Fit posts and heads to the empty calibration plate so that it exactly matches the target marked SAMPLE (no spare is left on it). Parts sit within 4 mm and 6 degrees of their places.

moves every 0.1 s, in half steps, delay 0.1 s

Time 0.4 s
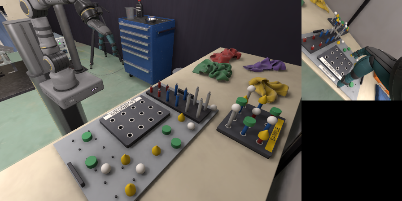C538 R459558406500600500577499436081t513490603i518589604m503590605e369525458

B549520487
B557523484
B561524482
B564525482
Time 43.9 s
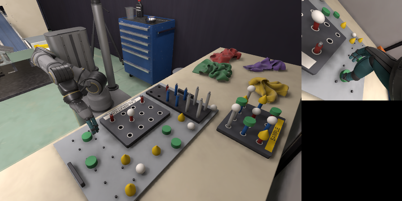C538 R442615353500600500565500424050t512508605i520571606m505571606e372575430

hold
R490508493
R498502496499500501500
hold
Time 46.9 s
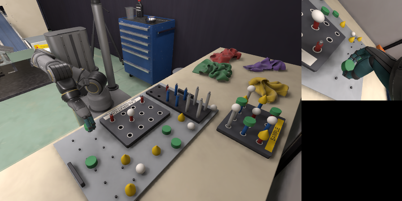C538 R443611356500600500564500423032t513516604i520561606m505561606e371577431

R589460586e517476494
R574480573e517476496
R555498553
R533506530
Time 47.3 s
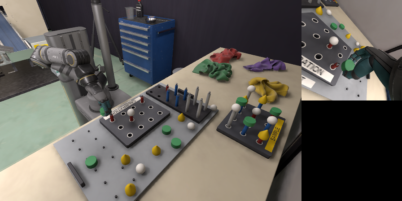C538 R456605369500600500564500423032t513516604i520561606m505561606e373574430

hold
Rt499506499
hold
hold
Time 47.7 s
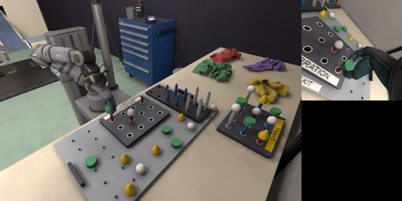C538 R459606371500600500564500423032t513516604i520561606m505561606e374572430

R501500499
hold
R501504499
R504508498
R503514497
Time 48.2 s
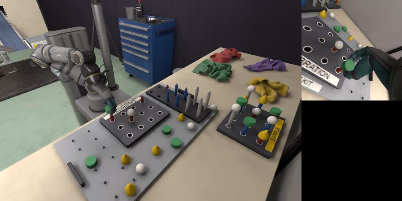C538 R459606371500600500564500423032t512516604i520561606m505561606e374572430

R503518497
R501520499
R501520499
R501520499t501506500
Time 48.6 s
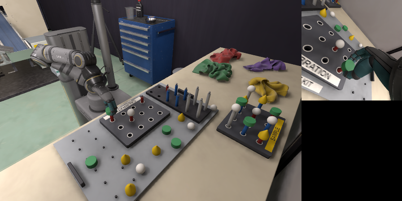C538 R459609371500600500564500423032t512516604i520561606m505561606e374572430

R501520499
R501516499
hold
hold
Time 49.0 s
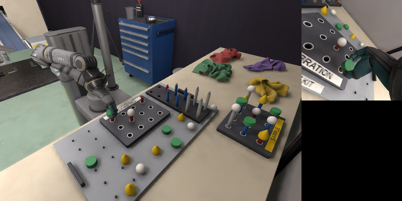C538 R459612371500600500564500423033t512516605i520561606m505561606e374572431

hold
Rt501504499m500498499
Rt500501500i500499500m500499500
Rt500499500i500501500m500501500
Rt500499500i500502500m500502500
R501502499t500498500i500502500m500502500
Rt500498500i500503500m500503500
Rt500495500i500507500m500506500
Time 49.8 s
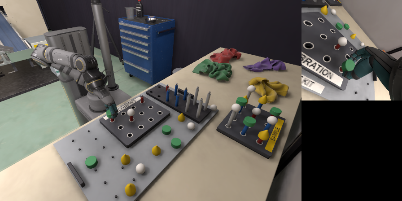C538 R459612371500600500564500423036t512514605i520562606m505562605e374572431

Rt500496500
Rt500498500
hold
R501496499
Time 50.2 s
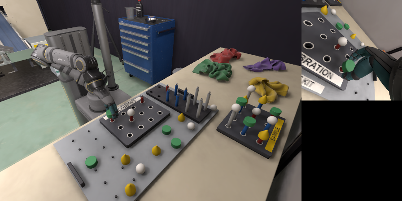C538 R459612371500600500564500423046t512510605i520568606m505568605e374572431

R501478499
R504458498t501501500i500499500e504498490
R524442500500502500500e519482482
R551438503500504500500e537462474
